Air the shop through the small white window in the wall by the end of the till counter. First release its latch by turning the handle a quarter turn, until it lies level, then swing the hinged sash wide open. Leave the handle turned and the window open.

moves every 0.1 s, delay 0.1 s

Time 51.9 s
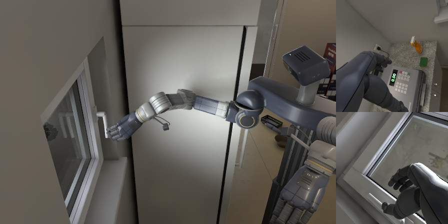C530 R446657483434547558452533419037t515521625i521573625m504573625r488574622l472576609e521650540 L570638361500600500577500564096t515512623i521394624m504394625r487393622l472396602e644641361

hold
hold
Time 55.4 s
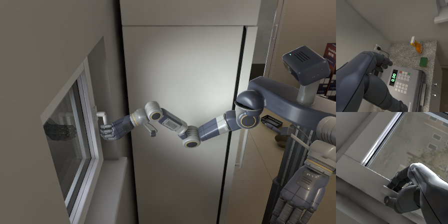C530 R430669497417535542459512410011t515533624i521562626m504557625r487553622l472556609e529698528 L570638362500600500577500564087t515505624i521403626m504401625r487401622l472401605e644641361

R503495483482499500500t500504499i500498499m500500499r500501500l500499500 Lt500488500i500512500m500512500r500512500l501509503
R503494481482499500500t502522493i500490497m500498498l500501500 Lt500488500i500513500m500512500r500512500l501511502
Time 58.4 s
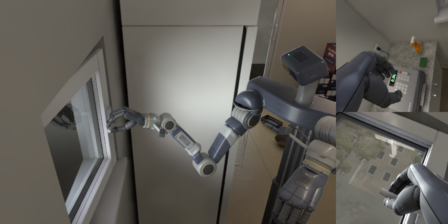C530 R444643470411539476461408498007t515531625i517555623m503551623r487552622l473554609e545711489 L570638362500600500577500564037t515479624i521427625m504427625r488426622l472424609e644641361

R549501480503515499500
R547501478502515499500t504541479i503482491
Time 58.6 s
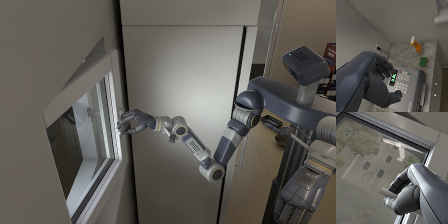C530 R455643466409539487460408500007t515531625i517555623m504552624r487552622l473554609e552713482 L570638361500600500577500564037t515479624i521427625m504427625r488426622l472424609e644641361

R543501477501514498500
R538501478501512498500t503540480i502480491m500491495
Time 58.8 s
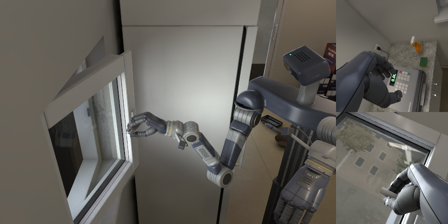C530 R465643462408539497461408504007t516532624i518556623m505552624r487552622l473554609e560714476 L570638361500600500577500564037t515479624i521427625m504427625r488426622l472424609e644641361

R530502480501510499500t500521493i500489497m500495498
R523502484501509499500t499500500i499499500m501500500
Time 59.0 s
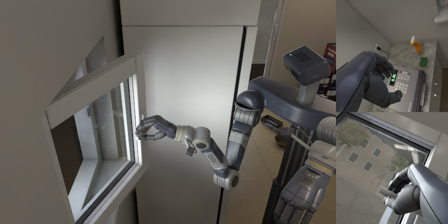C530 R473643457408540506461408507007t516532624i520556623m505552624r487552622l473554609e566715472 L571638361500600500577500564037t515479624i521427625m504427625r488426622l472424609e644641361

R516502489500507499500t499498500i499501500m500502500r500502500l500502500
R511502493500504499500t499497500i499502500m500503500r500503500l500503500
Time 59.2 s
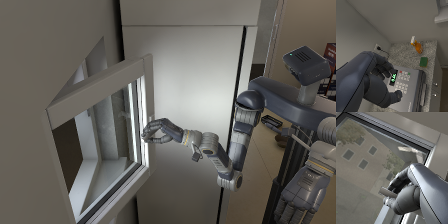C530 R479643454409539512462408510008t516531625i519557624m505552624r487552622l473554609e569714471 L571638361500600500577500564037t515479624i521427625m504427625r488426622l472424609e644641361

R506501497501502499500t499497500i499503500m500504500r500505500l500505500
Rt500493499i499509500m500509500r500511500l500510500
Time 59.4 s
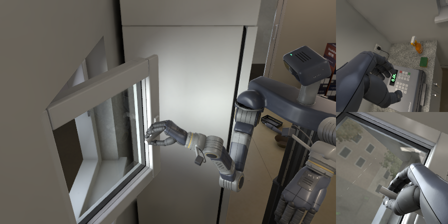C530 R481644452409540515462408512011t516530625i518559624m505554624r487554622l473556609e570714470 L571638361500600500577500564037t515479624i521427625m504427625r488426622l472424609e644641361

Rt500490500i501515501m500517501r500515500l500516500
Rt500492500i501512501
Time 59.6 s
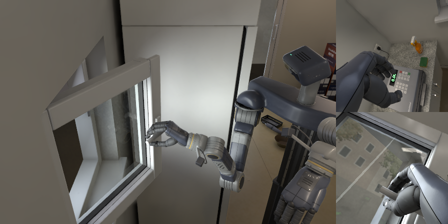C530 R482644451410540516462408511018t516527625i518562624m505558624r487558622l473561609e570714469 L571638361500600500577500564037t515479624i521427625m504427625r488426622l472424609e644642361

Rt499496500i501505501m500509501r500510500l500509500
Ri502500500
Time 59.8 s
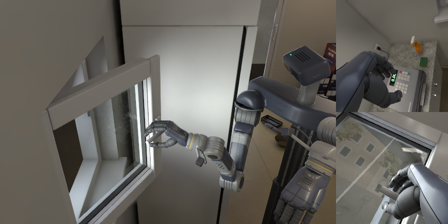C530 R482644451410540516461408511035t516521624i519572625m505570625r487568622l472572609e570714469 L571638361500600500577500564037t515479624i521427625m504427625r488426622l472424609e644641361

R500500502
R499501502t500501500 L501499503
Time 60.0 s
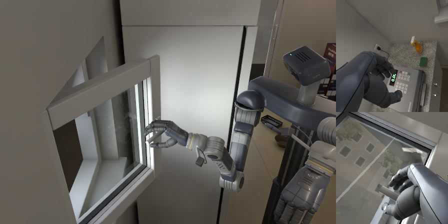C530 R482644451410540516461408511038t515520624i519573625m505572625r487573622l472575609e570714469 L571638361500600500577500564037t515479624i521427625m504427625r488426622l472424609e644641361

R498501503i501501500m499501500 L501498504
hold
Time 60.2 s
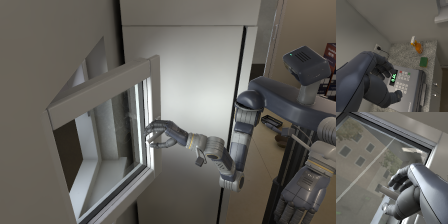C530 R481644451410540516461408511037t515520624i521572625m505572625r487574622l472575609e570714469 L571638361500600500577500564037t515479624i521427625m504427625r488426622l472424609e644641361

hold
hold
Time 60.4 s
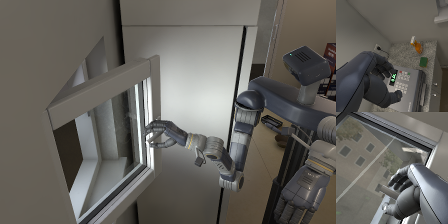C530 R481644452410540516461408511037t515521624i521573625m504573625r487574622l472575609e570714470 L571638362500600500577500564037t515479624i521427625m504427625r488426622l472424609e644641361

R509496500 L494499510499501501500
R518493499 L486498521499502503500e489497503
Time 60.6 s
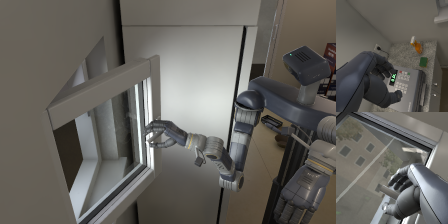C530 R481644452410540516461408511037t515521624i521573625m504573625r487574622l472575609e570714470 L571638362500600500577500564037t515479624i521427625m504427625r488426622l472424609e644641361

R528494499501500499500 L478498533498503505500e486492505
R533498499503500498500 L473497542498503506500e481491507
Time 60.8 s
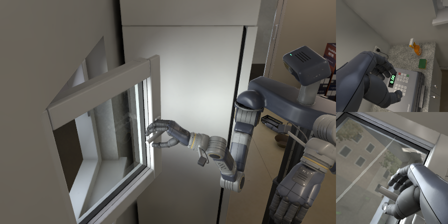C530 R484643451410540516461408511037t515521624i521573625m504573625r487574622l472575609e571714469 L568638365498600500578502563037t515479624i521427625m504427625r488426622l472424609e642641362

R527505500508499496500 L470497546498504507500e480490508
R516511502514498494500 L469497546498504507500
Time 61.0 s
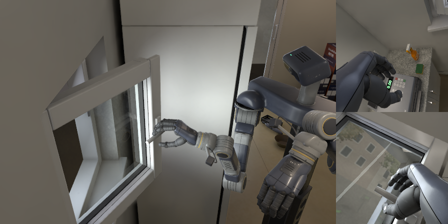C530 R492643450410541516460409509037t515521624i521573625m504573625r487574622l472575609e574714468 L562637374494600498579506561037t515479624i521427625m504427625r488426622l472424609e638639363

R510516503516498493500 L468498544498504507500
R508521504517498492500 L467498544497505508500
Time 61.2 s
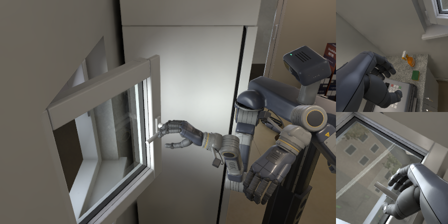C530 R496645450412543519456410499037t515521624i521573625m504573625r487574622l472575609e576716469 L555637384489599497581511558037t515479624i521427625m504427625r488426622l472424609e633636365

R508527504517498492500 L468498544497505509500e475496513
R508533505516498492500 L469498544497505509500e472500515
